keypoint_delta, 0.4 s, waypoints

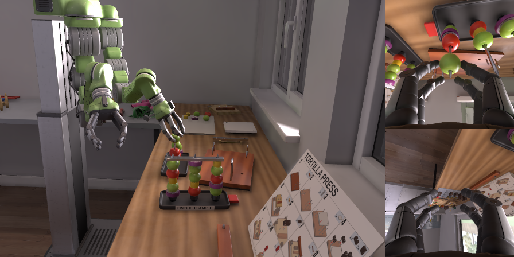R -246 339 944, 25 72 -65, 93 0 36, 44, tips 18 -30 147, 18 30 147, -18 30 146, -18 -30 147. L -50 418 1273, 52 85 -9, 18 0 98, 36, tips 19 26 146, 18 -26 146, -18 -18 144, -18 18 145. Base. Camera 585, 1 29 96, 100 -2 0

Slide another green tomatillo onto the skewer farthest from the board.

R500500500496500498504500501t500500500i500500500m500500500r500500500 L500528501496500483502500513t500494499i500508498m500500500r500500500
